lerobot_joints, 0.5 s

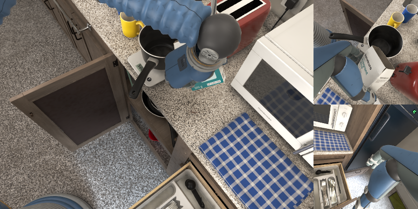R joints 137 5 65 104 94 64 -84, 590 111 700, 0 0 -100, 100 0 0, 154, tips 26 -17 196, 37 167 199, 7 168 200, -22 168 194. L joints 133 56 40 84 98 90 37, 660 708 623, 49 44 -75, 80 9 59, 109, tips 26 -5 198, 42 -140 200, 11 -140 200, -18 -68 90. Torso joints 321. Camera 571 256 1237, -4 43 -90, 99 15 3
{"right_j1.pos": 137.3, "right_j2.pos": 4.9, "right_j3.pos": 64.9, "right_j4.pos": 104.3, "right_j5.pos": 94.3, "right_j6.pos": 64.1, "right_j7.pos": -83.8, "right_grip.pos": 100, "right_thumb_x.pos": 26.3, "right_thumb_y.pos": -17.3, "right_thumb_z.pos": 196.4, "right_index_x.pos": 37.1, "right_index_y.pos": 167.0, "right_index_z.pos": 198.5, "right_middle_x.pos": 7.0, "right_middle_y.pos": 167.8, "right_middle_z.pos": 199.6, "right_ring_x.pos": -22.1, "right_ring_y.pos": 168.4, "right_ring_z.pos": 193.7, "left_j1.pos": 132.8, "left_j2.pos": 56.3, "left_j3.pos": 39.6, "left_j4.pos": 84.0, "left_j5.pos": 98.2, "left_j6.pos": 90.2, "left_j7.pos": 37.1, "left_grip.pos": 71, "left_thumb_x.pos": 26.5, "left_thumb_y.pos": -4.9, "left_thumb_z.pos": 198.1, "left_index_x.pos": 42.1, "left_index_y.pos": -139.8, "left_index_z.pos": 199.5, "left_middle_x.pos": 11.0, "left_middle_y.pos": -139.9, "left_middle_z.pos": 199.7, "left_ring_x.pos": -18.4, "left_ring_y.pos": -68.5, "left_ring_z.pos": 90.3, "t1.pos": 321.3}

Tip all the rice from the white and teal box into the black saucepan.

{"right_j1.pos": 137.3, "right_j2.pos": 4.8, "right_j3.pos": 64.9, "right_j4.pos": 104.3, "right_j5.pos": 94.3, "right_j6.pos": 64.1, "right_j7.pos": -83.7, "right_grip.pos": 100, "right_thumb_x.pos": 26.3, "right_thumb_y.pos": -17.3, "right_thumb_z.pos": 196.4, "right_index_x.pos": 37.1, "right_index_y.pos": 167.0, "right_index_z.pos": 198.5, "right_middle_x.pos": 7.0, "right_middle_y.pos": 167.8, "right_middle_z.pos": 199.6, "right_ring_x.pos": -22.1, "right_ring_y.pos": 168.4, "right_ring_z.pos": 193.7, "left_j1.pos": 140.4, "left_j2.pos": 69.2, "left_j3.pos": 42.3, "left_j4.pos": 88.7, "left_j5.pos": 98.8, "left_j6.pos": 86.3, "left_j7.pos": 34.2, "left_grip.pos": 61, "left_thumb_x.pos": 27.0, "left_thumb_y.pos": -16.1, "left_thumb_z.pos": 198.6, "left_index_x.pos": 41.8, "left_index_y.pos": -133.9, "left_index_z.pos": 199.7, "left_middle_x.pos": 10.8, "left_middle_y.pos": -133.8, "left_middle_z.pos": 198.6, "left_ring_x.pos": -18.7, "left_ring_y.pos": -67.7, "left_ring_z.pos": 90.5, "t1.pos": 321.3}
